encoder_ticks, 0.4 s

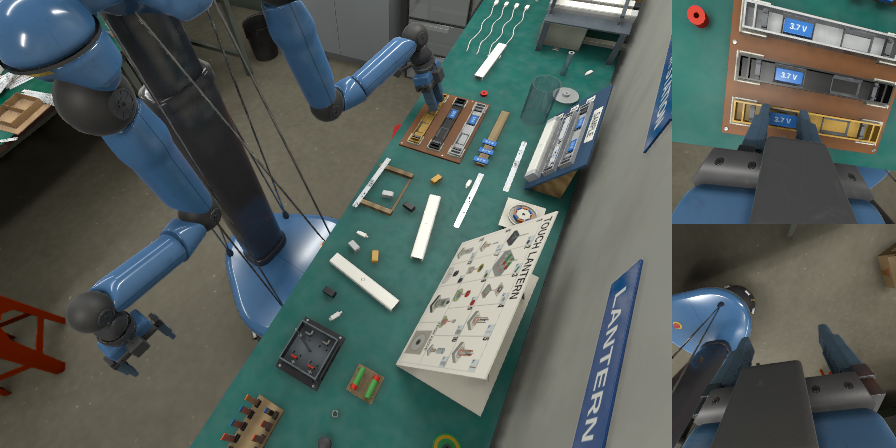R joints 72 -11 127 0 -113 -72, 167 -483 68, 1 -5 -100, 0 -100 5, 94. L joints 72 4 104 20 -97 -60, 280 583 42, 37 6 -93, 14 -99 0, 40. Torso joints 599. Base. Camera 727 -350 908, -41 37 -83, 78 61 -12
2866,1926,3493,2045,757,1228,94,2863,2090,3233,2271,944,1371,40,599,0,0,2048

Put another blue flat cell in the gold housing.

2866,1926,3493,2045,757,1228,94,2864,2087,3210,2270,968,1362,32,599,0,0,2048
